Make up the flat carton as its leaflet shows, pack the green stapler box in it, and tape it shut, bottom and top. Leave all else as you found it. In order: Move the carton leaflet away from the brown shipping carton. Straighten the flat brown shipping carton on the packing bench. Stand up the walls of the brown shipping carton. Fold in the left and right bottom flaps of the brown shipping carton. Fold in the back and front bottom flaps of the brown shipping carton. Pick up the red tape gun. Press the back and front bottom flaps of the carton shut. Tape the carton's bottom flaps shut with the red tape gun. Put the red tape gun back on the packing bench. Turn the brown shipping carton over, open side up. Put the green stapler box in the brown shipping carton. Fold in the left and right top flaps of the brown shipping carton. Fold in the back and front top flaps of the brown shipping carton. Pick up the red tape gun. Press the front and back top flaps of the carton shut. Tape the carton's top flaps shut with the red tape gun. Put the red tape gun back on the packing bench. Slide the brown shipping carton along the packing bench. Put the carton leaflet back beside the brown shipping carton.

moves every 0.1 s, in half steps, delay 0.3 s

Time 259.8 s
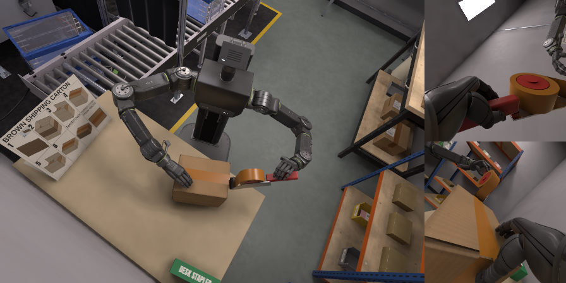C561 R512757333534592478577460450081t514493602i518590604m503590605r489590602l477586586e440720415 L610726329435523427547587486016t512478605i517449605m503450606r491450600l477451591e676762419

Rt498497501e494490491 Le475526491
Rt498496501e492494492 Le475528492
Re492496492 Le475528492
Re492496492 Le475528492
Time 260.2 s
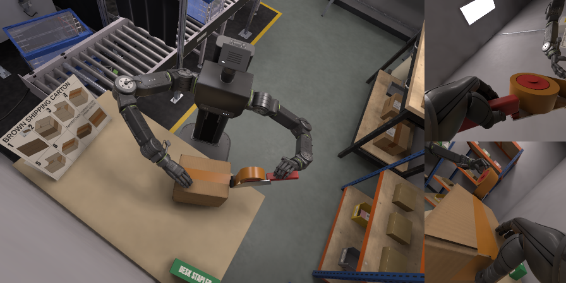C561 R511756332533592478576460448081t514492603i518590604m504589605r489590602l477586586e441714416 L610726329434522428547587484016t512478605i517449605m503450606r491450600l477451591e677762419

Rm499494501e492496492 L499498502e475528492
Rm498494501e492496492 Le475528492
Re492498492 Le499488504
Re492498492 Le499488504
Re492498492 Le499488504
Re492496492 L499498502500502502500e475530492
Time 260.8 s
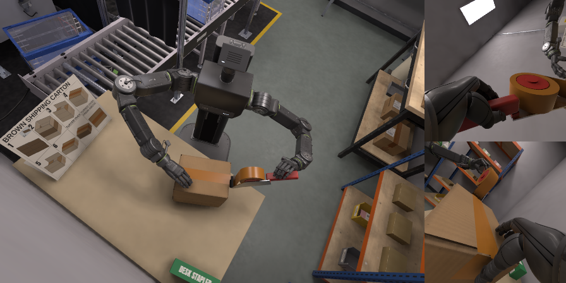C561 R511756332532592478576461448081t512489603i518590604m504589605r489590602l477586586e441714416 L610726329434522428547587484016t512478605i517449605m503450606r491450600l477451591e677762419

Re492496492 L497496503500506502500e477526489
Re492496492 L495494505500508502500e479534480
Re492498492 L491490504501508504500e482532476
Re489496490 L486486503499508504500e486526475
Re487494489 L482484504e490518474
Re485492487 L482484502e494512491
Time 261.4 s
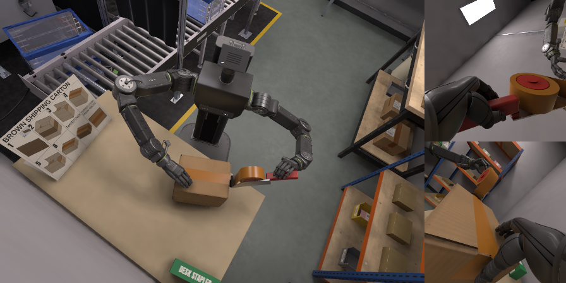C561 R511756332533592477576460448081t512489603i518590604m503590605r489590602l477586586e442714416 L610726330433523430547587484016t512478605i517449605m503450606r491450600l477451591e676765417

Re482490484 L484486502e493504498
Re480488484 L488490501e484518500
Re479490482 Le482524502
Rm499496501e480490484 L494496499e482530500
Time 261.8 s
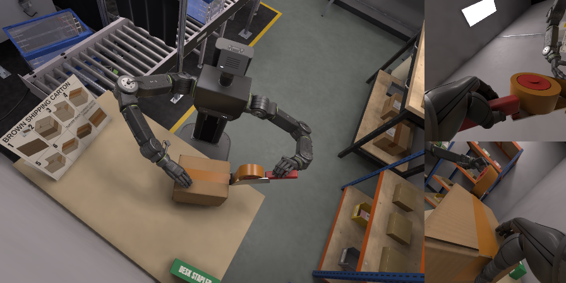C561 R511756332533592477576460448081t512489603i518590604m503589605r489590602l477586586e443715417 L608724330431523431546587483016t512478605i517449605m503450606r491450600l477451592e678765415

Re480490484 Le482530500
Rm500497501e482490484 Le482530500
Re482490484 Le482530500
Rm500497501e482492484 Le482530500
Re480492484 Le480530501
Rm500498501e480492484 Le480530501
